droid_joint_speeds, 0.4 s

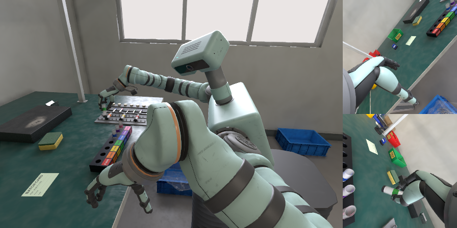R joints 99 56 -46 100 86 -78 42, 679 -65 132, 29 5 -96, 70 67 25, 5, tips 14 26 104, 14 51 105, 6 37 53. L joints -44 74 108 128 139 -103 53, 355 434 194, 0 0 -100, -100 0 0, 81, tips 13 10 103, 18 -89 104, 3 -90 105. Torso joints 47. Base. Camera 224 648 494, 17 -88 -44, -98 -19 1

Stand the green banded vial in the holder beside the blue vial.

[0.28, -0.28, -0.30, 0.43, -0.38, -0.37, -0.14, 1.00, 0.000, 0.000, 0.000, 0.000, 0.000, 0.000, 0.000, 0.000, 0.000, 0.00, 0.00, 0.00, 0.00, 0.00, 0.00, 0.00, 0.00, 0.000, 0.000, 0.000, 0.000, 0.000, 0.000, 0.000, 0.000, 0.000, 0.000, 0.000, 0.000, 0.000]
